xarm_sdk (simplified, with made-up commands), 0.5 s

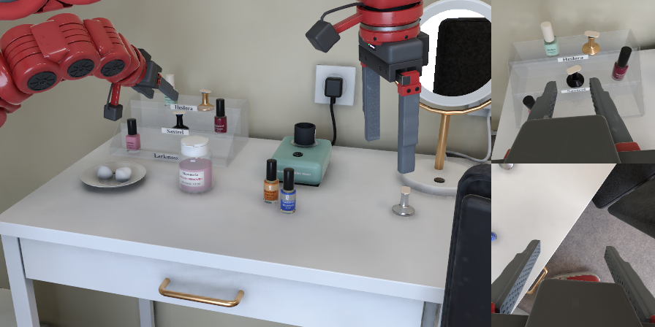R 752 -156 198, 15 4 -99, -26 -96 -8, 80. L 670 385 141, 61 58 -54, 69 -73 0, 40. Camera 280 -650 446, 45 81 -38, 87 -49 0
right.set_servo_cartesian([751.8, -156.5, 197.9, -175.3, -7.5, -15.9])
right.set_gripper_position(850)
left.set_servo_cartesian([670.3, 384.9, 141.1, -179.7, -57.5, 43.3])
left.set_gripper_position(427)

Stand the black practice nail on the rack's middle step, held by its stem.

finish()
